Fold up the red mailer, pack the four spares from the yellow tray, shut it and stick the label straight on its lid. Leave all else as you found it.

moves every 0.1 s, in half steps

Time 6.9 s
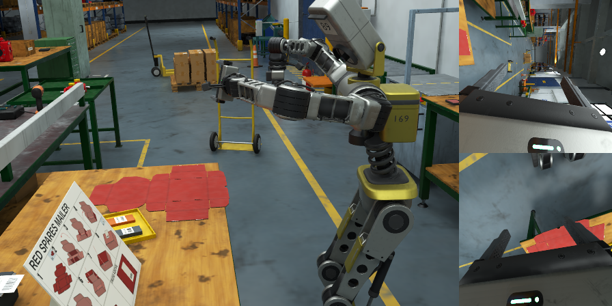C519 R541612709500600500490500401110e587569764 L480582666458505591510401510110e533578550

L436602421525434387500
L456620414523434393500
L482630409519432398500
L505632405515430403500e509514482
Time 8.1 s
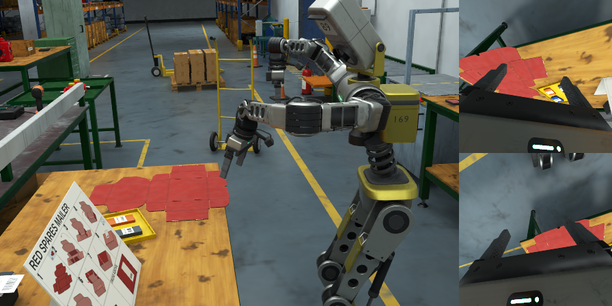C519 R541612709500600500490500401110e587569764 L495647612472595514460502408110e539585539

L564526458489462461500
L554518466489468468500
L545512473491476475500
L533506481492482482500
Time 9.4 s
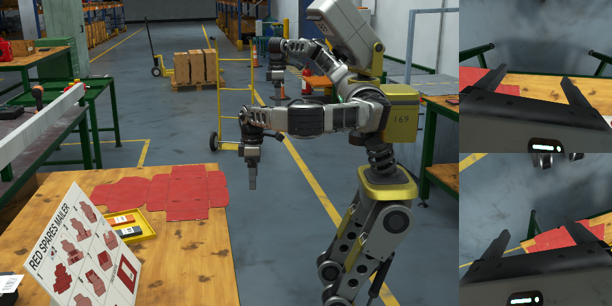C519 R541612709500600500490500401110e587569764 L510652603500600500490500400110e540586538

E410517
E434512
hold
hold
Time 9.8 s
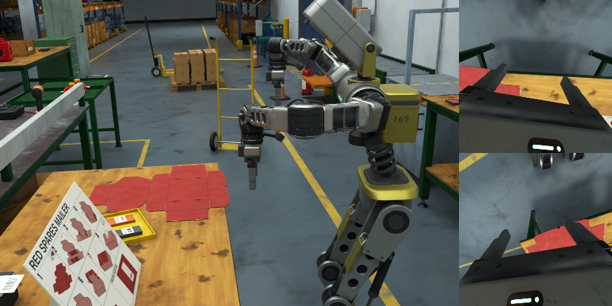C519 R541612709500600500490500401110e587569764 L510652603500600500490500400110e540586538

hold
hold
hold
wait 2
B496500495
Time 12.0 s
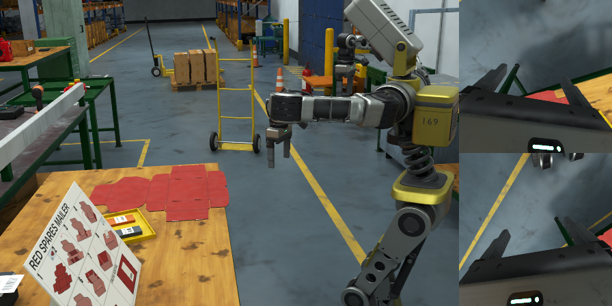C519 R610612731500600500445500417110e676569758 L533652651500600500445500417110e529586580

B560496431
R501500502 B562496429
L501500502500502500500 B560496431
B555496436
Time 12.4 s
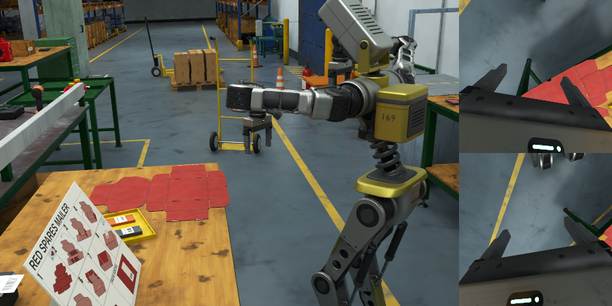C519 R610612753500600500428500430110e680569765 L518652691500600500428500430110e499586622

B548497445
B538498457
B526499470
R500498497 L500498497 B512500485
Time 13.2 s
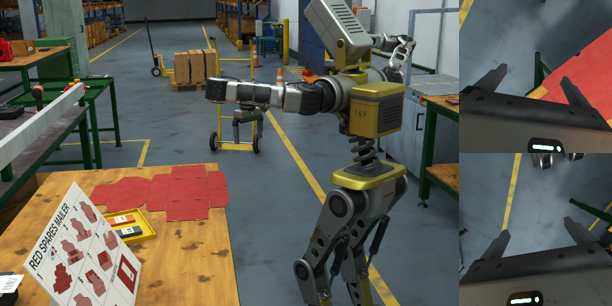C519 R609612769500600500421500439110e680569773 L511652717500600500421500438110e484586651

R497502500 L497500500 B517501538
B521501547
R497500500 B524501555
L500502500 B527501562
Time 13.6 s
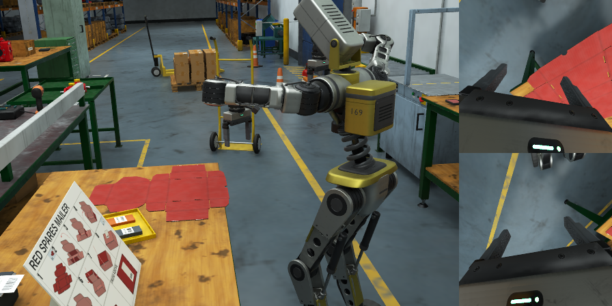C519 R589612774500600500430500428110e658569788 L499651709500600500431500428110e482586640

L499502499 B529502567
B531502572
B532502577
B534502580
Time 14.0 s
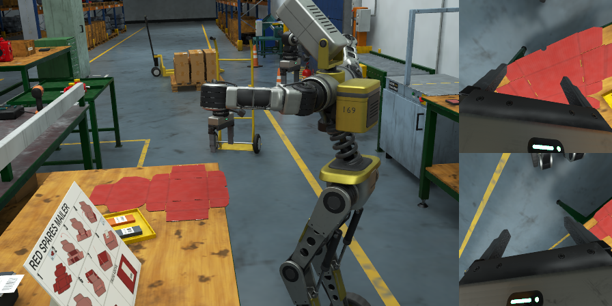C519 R557612777500600500447500415110e622569805 L483652694500600500448500415110e482586622

B535503581
B535503581
B534503580
B533502578
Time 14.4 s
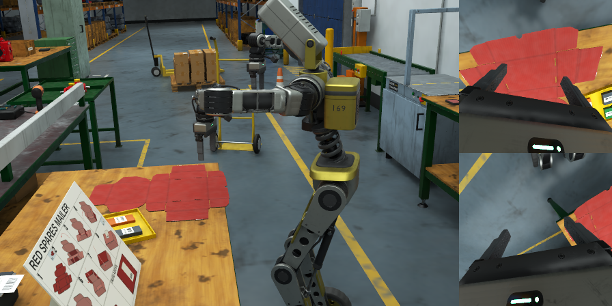C519 R521612771500600500470500405110e577569815 L470652673500600500470500405110e486586603

B531502575
B530502571
B528502565
B525502559
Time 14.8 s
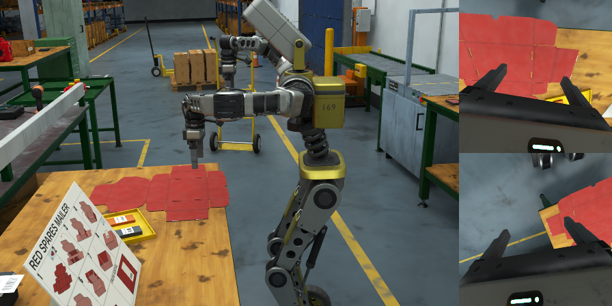C519 R492612759500600500491500400110e537569814 L463652652500600500491500400110e494586588

B522501552
B519501544
B515500535
R502500502 B511500526
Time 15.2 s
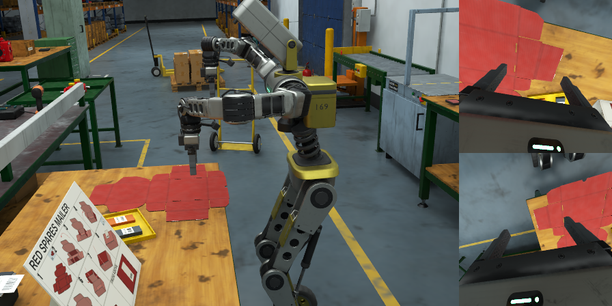C519 R475612749500600500505500400110e512569809 L461652639500600500505500400110e500586579

L502498502 B507500517
L500498504 B503500508
hold
L500500500
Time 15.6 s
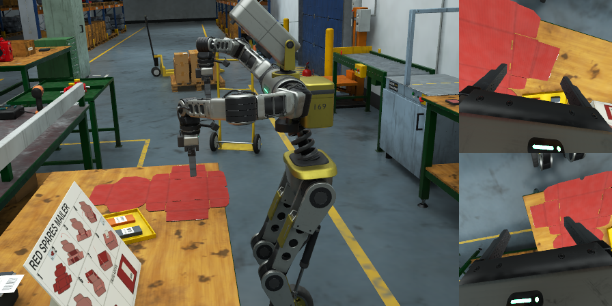C519 R471612746500600500508500400110e507569808 L461652636500600500508500400110e501586577

hold
R500500500
hold
hold
R457522490500500500460 L460516493500500500460
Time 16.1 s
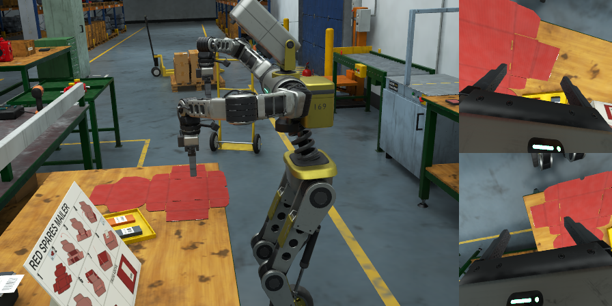C519 R472612746500600500508500400110e507569808 L461652636500600500508500400110e502586577

R413548483500500500460 L419536487500500500460
R391566479500500498460 L399552486500502500460
R393574479500500500460e435506455 L403558486500502500460
R399582480500500502460e438508451 L413566487500502502460
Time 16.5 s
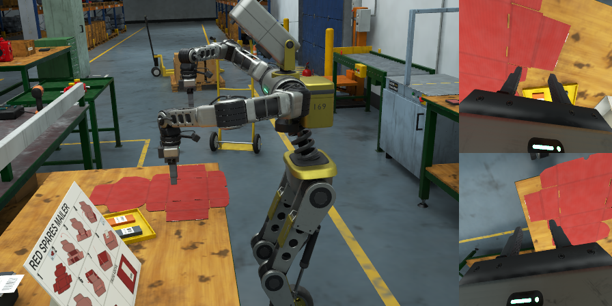C519 R451625742501600500508500400039e494570800 L442661633501600500507500400040e493592585

R403592482500502502460 L423576490500502502460
R409602483 L438582493
R419608485 L456580496e475538540
R433610487 L474568498
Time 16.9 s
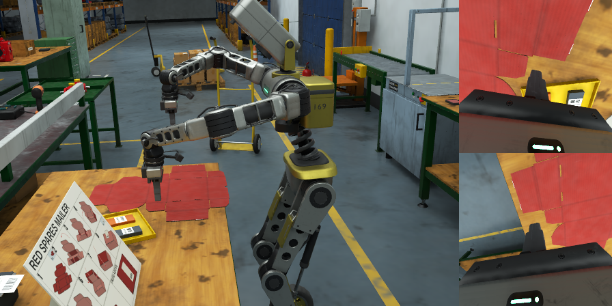C519 R432646738501600500507500400000e481577789 L428678631501600500507500400000e486601594

R447612490 L486554501
R459610491 L494542502
R468604493 L498530504
R478596496 L500520502
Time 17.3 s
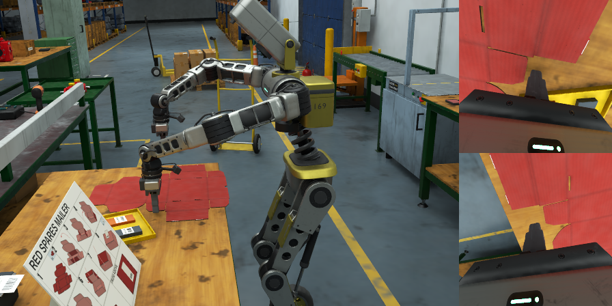C519 R422669736501600500507500400000e473589780 L426688631501600500507500400000e484606598

R486586497 L500514502
R492570497e488534477 L500508500
R494556500
R496542498
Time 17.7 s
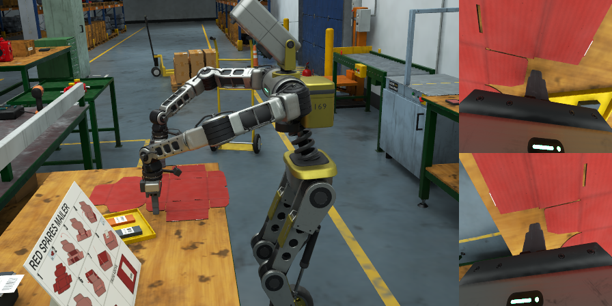C519 R420684736500600500507500400000e471597775 L427689631500600500506500400000e484607598

R500530496
R500520496
R498514500
R498508500
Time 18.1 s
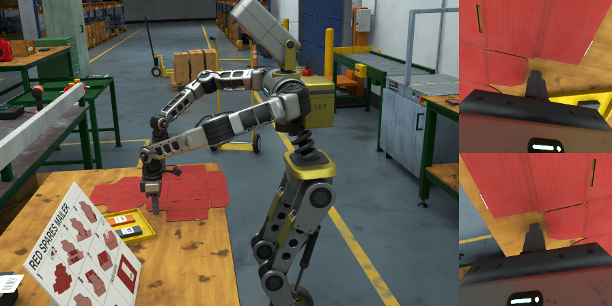C519 R420689735500600500507500400000e470600774 L427689631500600500506500400000e484607598

hold
hold
R500504494 L499504508
R501502488 L499502512
R499502484500500500500 L499502516
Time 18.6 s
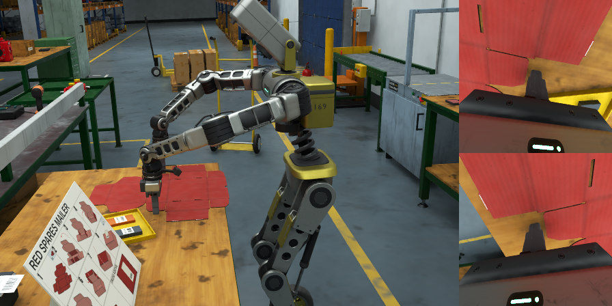C519 R420689734500600500507500400000e470600773 L426689632500600499507499400000e484607599

R501502488 L499502512
R501504490 L499502510
R501504490 L499502510
R501504488 L499502510
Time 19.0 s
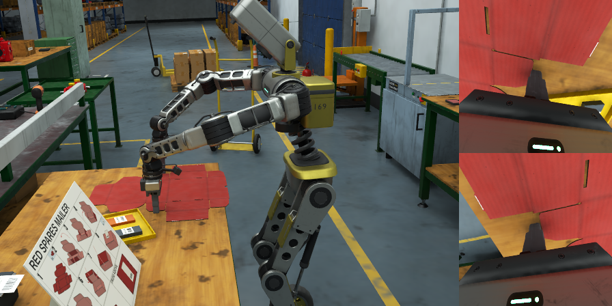C519 R420689733500600501506501400000e470600772 L426689634500600499506499400000e483607600

R501502488 L499500508
R501494490 L499494508
R501486490 L499486508
R501478490 L499476510
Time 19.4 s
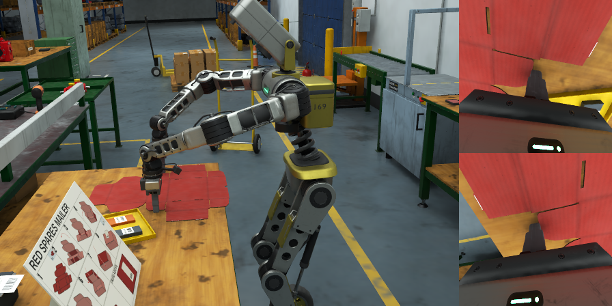C519 R420688732500600501506501400000e470599772 L426688634500600499507499400000e483607600

R501474488 L501472512
R501470484 L501472514
R501468482 L499470518e498480500
R502470478 L498468522e496478504
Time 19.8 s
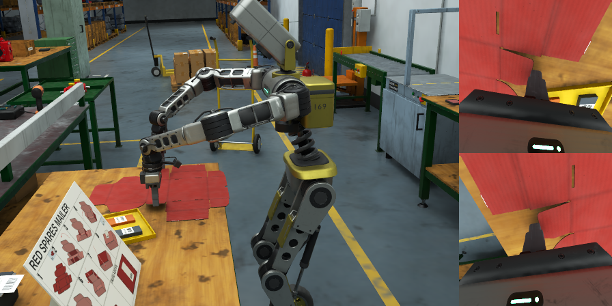C519 R420682731500600501506501400000e470596773 L426682636500600499507499400000e483603599

R502470474 L498468526
R503470466 L497470532
R503472460 L497472538
R504478456 L496476544
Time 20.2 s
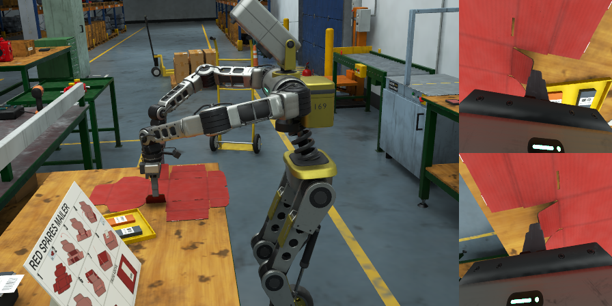C519 R421675726500600501506501400000e469592771 L426675641500600499507499400000e482600601

R504486454 L496486546
R504496454 L496496544
R501500458 L499502540
R503508460 L499508540
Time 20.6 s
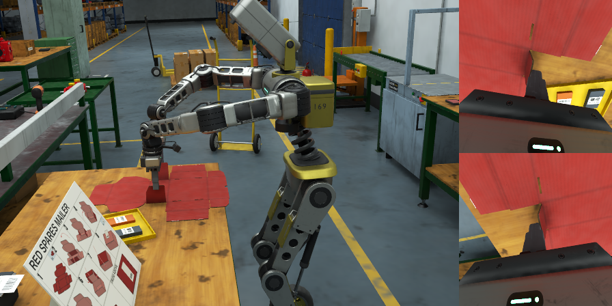C519 R421673717500600500506500400000e467592765 L425673650500600500506500400000e479600606

R503516462 L497514538
R503522462 L497520538
R501524464 L497524536e489508533
R500528470e495510467 L498528530
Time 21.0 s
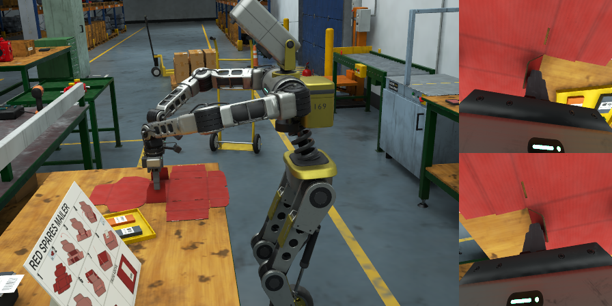C519 R422677708500600500507500400000e466595758 L425677658500600500506500400000e477602613

R502532476e496514472 L498532524
R501530484 L499532516
R501530490 L499530510
R498524496 L500524504
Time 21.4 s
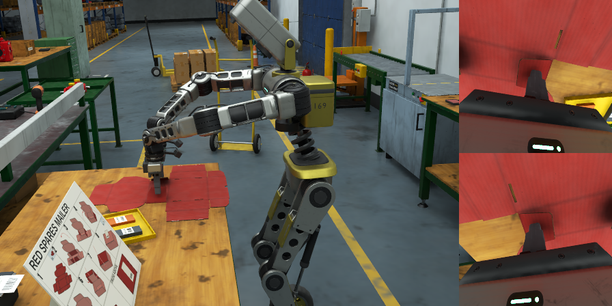C519 R422684704500600500506500400000e465599754 L425684662500600500506500400000e476605618

R500516498 L500518502
R500508500
R500498502 L500498500
R500472502 L500470498
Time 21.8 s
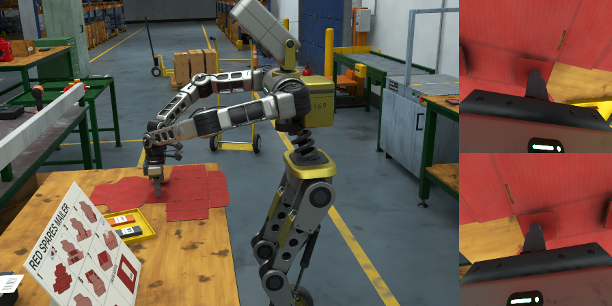C519 R422686704500600500507500400000e465600753 L425686663500600500506500400000e476607619

R504442502 L504442498
R523430510 L523430492
R544436522 L547436484
R563456535 L568456473
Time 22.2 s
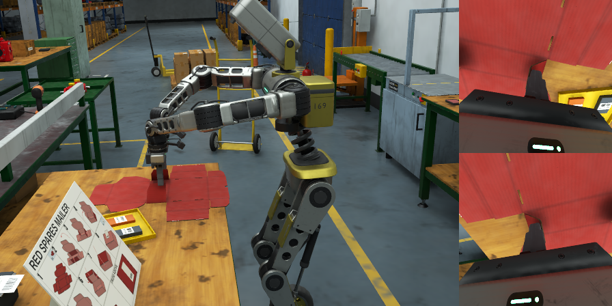C519 R427673707500600500507500400000e466590761 L430673661500600500506500400000e478599610

R577478542 L583478469e530472426
R583494547e525470564 L587494465e532482428
R582504549 L587504463e538490431
R580508549 L585510461e539496437
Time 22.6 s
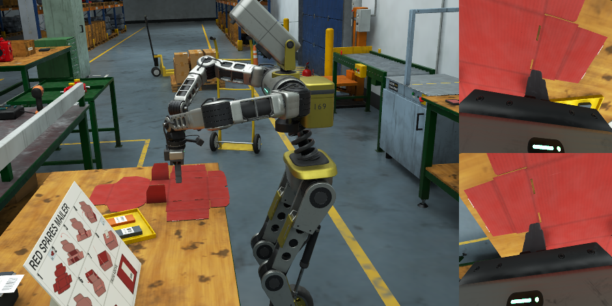C519 R444670716499600500507500400000e472584775 L448670653500600500506500400000e485595595

R578514550 L584514459e543500439
R576520552 L584518457e545504443
R574524552e537520563 L582524456e548504448
R572528554e543536568 L578528456e548508450
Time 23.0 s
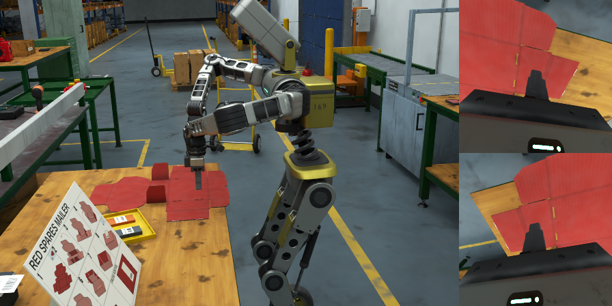C519 R461674728499600500507500400000e479585789 L466674644500600500507500400000e495595582

R568534556e549550568 L572534454e550514454
R556548553e546550556 L562548455e547518462
R543556544 L549556462
R524538526e524536524 L528540478e519514487
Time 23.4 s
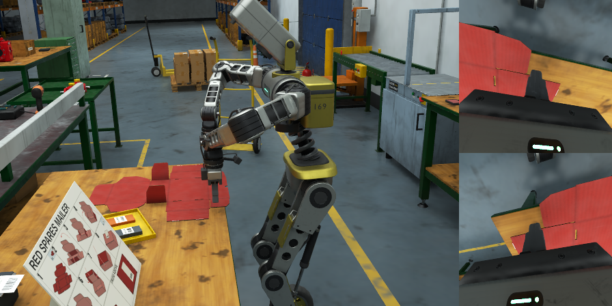C519 R473683739500600500507500400000e488594800 L479683635500600500506500400000e505599574

R507512509 Le506506495
hold
hold
hold
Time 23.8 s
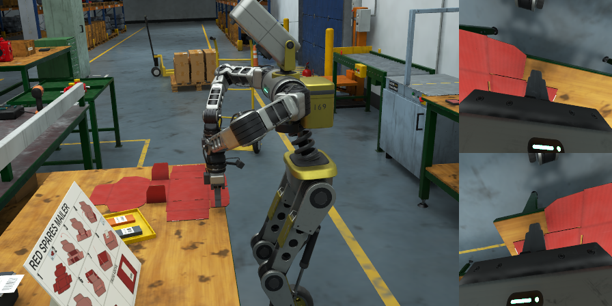C519 R474685740500600500507500400000e490597802 L481685634500600500506500400000e506600574

hold
R501516490 L499514512
R503528482 L500528520
R503524484 L501524518
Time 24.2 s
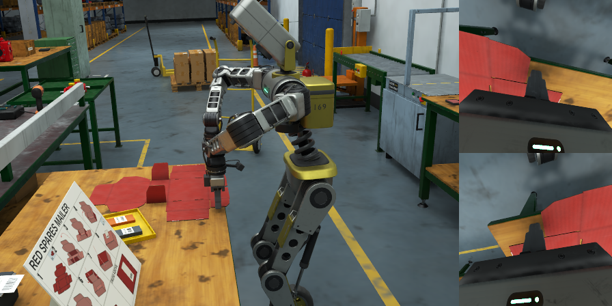C519 R474689737500600500507500400000e488599800 L481689637500600500506500400000e504602576

R501510490 L501510510
R501504492 L499504508
R501504492 L499502508
R501504490 L499502510
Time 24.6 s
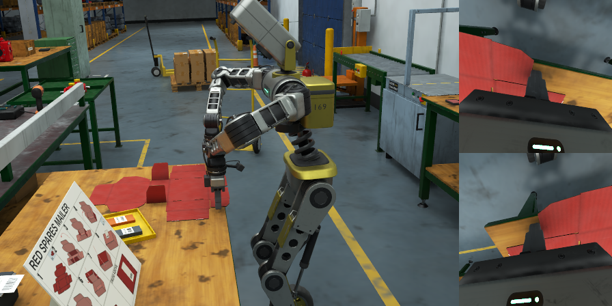C519 R474689736500600501506501400000e487600798 L481689638500600499506499400000e502603577

R501502490 L499502508
R501496490 L500494506
R501486490 L499486508
R501478490 L499478510
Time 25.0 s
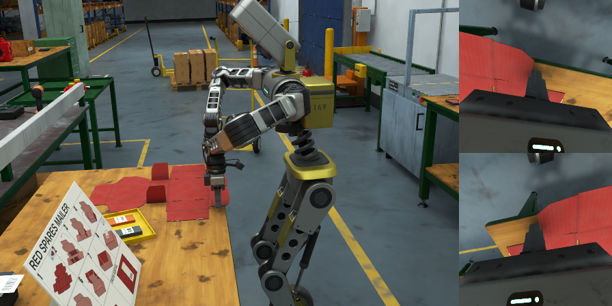C519 R474687736500600502506502400000e486599798 L481688638500600498507498400000e501602577

R501474488 L499474512
R501472484 L499470514
R501468482496500500500 L499470516
R502468478 L498470522
